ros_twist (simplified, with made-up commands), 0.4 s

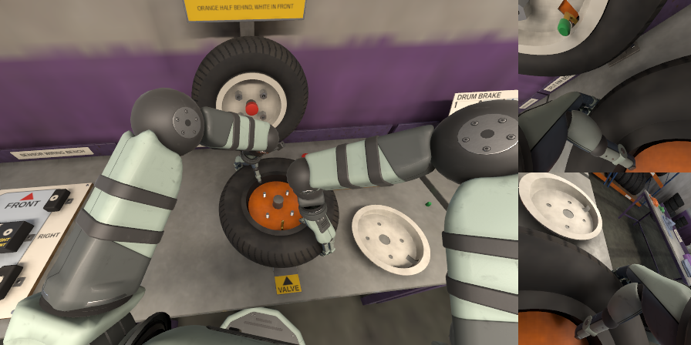R 381 -106 101, 14 15 -98, -62 -75 -21, 81, tips 13 -11 103, 17 89 104, 3 90 105, -11 88 102. L 570 116 104, -15 -16 -98, -65 -73 21, 81, tips 13 13 102, 18 -86 105, 3 -86 106, -10 -84 103. Base. Camera 135 12 638, 64 11 -76, 16 -99 0

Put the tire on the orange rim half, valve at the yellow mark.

right_twist: {linear: {x: -0.003, y: 0.000, z: -0.017}, angular: {x: 0.00, y: 0.00, z: 0.00}}
right_gripper: {position: 0.073}
right_thumb: {thumb_x: 0.000, thumb_y: 0.000, thumb_z: 0.000}
right_index: {index_x: 0.003, index_y: -0.001, index_z: 0.000}
right_middle: {middle_x: 0.000, middle_y: 0.000, middle_z: 0.000}
right_ring: {ring_x: 0.000, ring_y: 0.000, ring_z: 0.000}
left_twist: {linear: {x: -0.002, y: -0.001, z: -0.015}, angular: {x: 0.00, y: 0.00, z: 0.00}}
left_gripper: {position: 0.071}
left_thumb: {thumb_x: 0.000, thumb_y: 0.000, thumb_z: 0.000}
left_index: {index_x: 0.000, index_y: 0.000, index_z: 0.000}
left_middle: {middle_x: 0.000, middle_y: 0.000, middle_z: 0.000}
left_ring: {ring_x: 0.000, ring_y: 0.000, ring_z: 0.000}
cmd_vel: {linear: {x: 0.000, y: 0.000}, angular: {z: 0.000}}
